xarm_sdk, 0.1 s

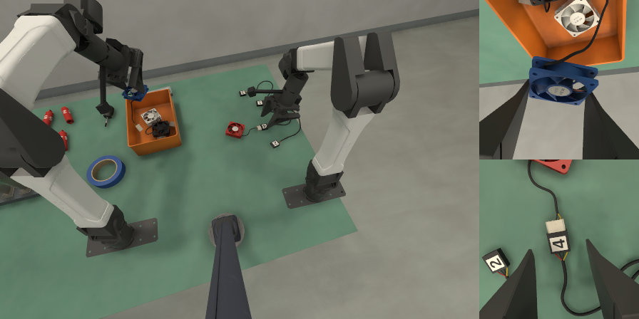R 353 -219 41, -4 25 -97, 100 6 -3, 55. L 457 197 182, 44 -23 -87, 45 89 0, 59. Camera -97 -15 627, 46 -11 -88, -23 -97 0
right.set_servo_cartesian([352.6, -219.4, 41.4, -178.2, -14.5, 92.8])
right.set_gripper_position(627)
left.set_servo_cartesian([457.2, 197.3, 181.5, -179.8, 29.6, 153.1])
left.set_gripper_position(667)

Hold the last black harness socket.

right.set_servo_cartesian([352.5, -219.2, 41.5, -178.2, -14.5, 92.8])
right.set_gripper_position(623)
left.set_servo_cartesian([461.4, 196.9, 143.9, -179.6, 29.8, 154.5])
left.set_gripper_position(637)
